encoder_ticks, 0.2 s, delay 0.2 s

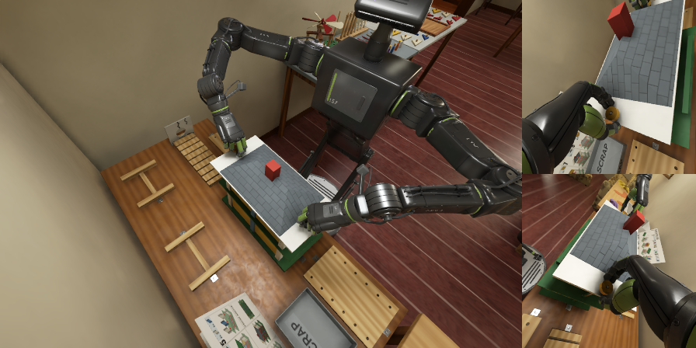R joints 108 55 -109 97 127 -57 -48, 474 -188 299, -1 1 -100, 19 98 0, 35, tips 14 22 124, 24 72 126, 6 72 125, -10 41 60, -22 41 54. L joints 101 56 -99 101 102 -52 -10, 510 189 298, 0 -1 -100, -61 79 0, 35, tips 16 -22 125, 24 -72 125, 7 -72 125, -10 -41 60, -22 -41 54. Torso joints 458. Base. Camera 832 248 939, -43 -38 -82, -69 72 4
3277,2671,809,3151,3491,1394,1500,35,14,22,124,24,72,126,6,72,125,-10,41,60,-22,41,54,3198,2687,921,3194,3212,1454,1931,35,16,-22,125,24,-72,125,7,-72,125,-10,-41,60,-22,-41,54,458,0,0,2048

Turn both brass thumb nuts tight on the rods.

3189,2534,901,2931,3591,1077,1054,35,15,22,124,24,72,125,6,72,125,-10,42,65,-21,40,58,3300,2662,808,3328,2874,1409,2616,36,16,-22,125,24,-71,125,6,-72,125,-10,-42,64,-22,-39,59,458,0,0,2048
